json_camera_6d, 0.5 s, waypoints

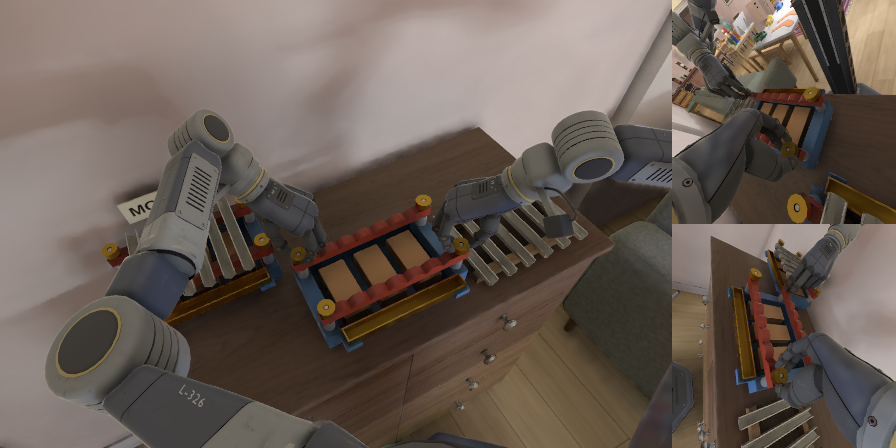R 206 32 680, 6 63 78, -97 -14 19, 17, tips 9 30 123, 24 61 125, 7 63 125, -10 43 56, -22 41 51. L -63 46 691, 8 62 78, -96 -16 22, 18, tips 20 -30 124, 24 -65 126, 5 -61 124, -10 -43 56, -22 -42 51. Base. Camera 1588, -7 -62 -78
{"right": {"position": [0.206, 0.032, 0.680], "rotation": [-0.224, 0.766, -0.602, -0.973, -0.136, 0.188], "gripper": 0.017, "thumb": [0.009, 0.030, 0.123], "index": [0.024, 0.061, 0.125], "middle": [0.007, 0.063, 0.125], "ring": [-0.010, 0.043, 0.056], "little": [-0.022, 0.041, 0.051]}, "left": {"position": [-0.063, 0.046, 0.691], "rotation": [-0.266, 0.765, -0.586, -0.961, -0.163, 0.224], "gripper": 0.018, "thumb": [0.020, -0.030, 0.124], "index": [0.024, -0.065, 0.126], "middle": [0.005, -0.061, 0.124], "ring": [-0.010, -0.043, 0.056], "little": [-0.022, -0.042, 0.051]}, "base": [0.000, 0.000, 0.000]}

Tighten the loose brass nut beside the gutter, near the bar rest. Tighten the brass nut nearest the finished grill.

{"right": {"position": [0.207, 0.031, 0.680], "rotation": [-0.233, 0.769, -0.595, -0.970, -0.143, 0.195], "gripper": 0.002, "thumb": [0.026, 0.056, 0.113], "index": [0.022, 0.046, 0.119], "middle": [0.005, 0.050, 0.119], "ring": [-0.011, 0.042, 0.056], "little": [-0.021, 0.041, 0.052]}, "left": {"position": [-0.063, 0.047, 0.690], "rotation": [-0.599, 0.650, -0.468, -0.798, -0.434, 0.418], "gripper": 0.000, "thumb": [0.009, -0.055, 0.114], "index": [0.022, -0.048, 0.120], "middle": [0.006, -0.055, 0.122], "ring": [-0.011, -0.042, 0.057], "little": [-0.021, -0.041, 0.052]}, "base": [0.000, 0.000, 0.000]}
